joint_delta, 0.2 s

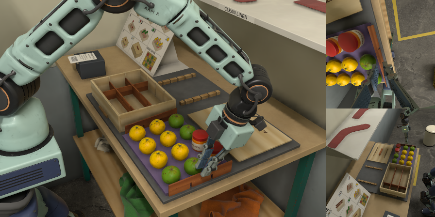R joints 41 43 12 91 -2 64 -31, 432 -221 83, -20 26 -94, 0 -97 -26, 15. Torso joints 371. Base. Camera 3 -767 700, 41 74 -54, 87 -49 0

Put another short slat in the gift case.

R497506500501499493501500 B500500500
